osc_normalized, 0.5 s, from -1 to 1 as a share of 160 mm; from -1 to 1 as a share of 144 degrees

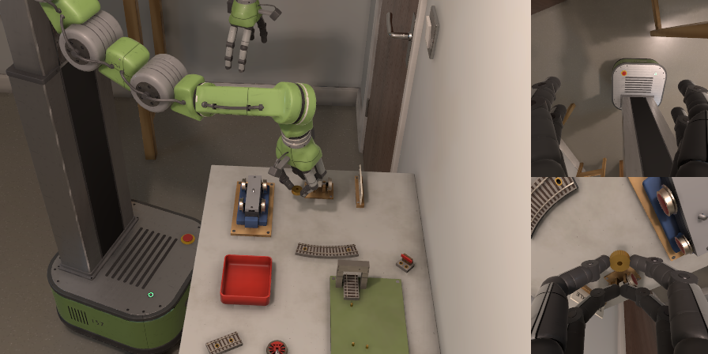R 632 -180 95, 5 20 -98, -97 25 1, 18, tips 19 -16 146, 18 18 146, -18 7 143, -18 -6 143. L 350 169 160, 0 0 -100, 0 -100 0, 126, tips 18 74 147, 18 -74 147, -18 -74 147, -18 74 147. Base. Camera 982 -1266 1148, -28 69 -67, 93 38 1

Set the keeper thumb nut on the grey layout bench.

[0.031, 0.003, -0.228, -0.003, 0.001, -0.039, 0.94, 0.000, 0.000, 0.000, 0.000, 0.000, 0.000, 0.000, 0.000, 0.000, 0.000, 0.000, 0.000, 0.000, 0.000, 0.000, 0.000, 0.000, 0.000, -1.00, 0.000, 0.000, 0.000, 0.000, 0.000, 0.000, 0.000, 0.000, 0.000, 0.000, 0.000, 0.000, 0.000, 0.000, 0.000]
